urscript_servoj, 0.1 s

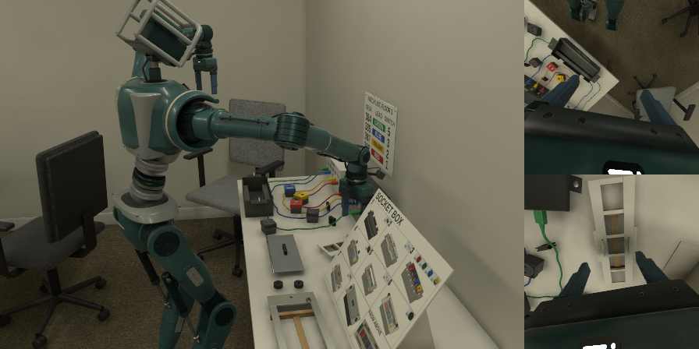R joints 96 69 -122 80 -83 65 13, 450 -490 100, 0 0 -100, -7 -100 0, 82. L joints 144 48 -105 119 -46 97 -111, 305 176 448, 0 0 -100, 0 100 0, 110. Torso joints 433. Base. Camera -540 -1406 728, 54 77 -34, 82 -58 -3
servoj([1.6835, 1.2071, -2.1225, 1.4049, -1.4523, 1.1384, 0.2278]) # right
rq_move(65) # right
servoj([2.5189, 0.8390, -1.8260, 2.0686, -0.8083, 1.6948, -1.9445]) # left
rq_move(0) # left
set_torso([0.433])
set_base([0.000, 0.000, 0.0000])

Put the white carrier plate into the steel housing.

servoj([1.6431, 1.1912, -2.1204, 1.3333, -1.4231, 1.1102, 0.2893]) # right
servoj([2.5191, 0.8401, -1.8259, 2.0688, -0.8079, 1.6957, -1.9450]) # left
set_base([0.000, 0.000, -0.0001])
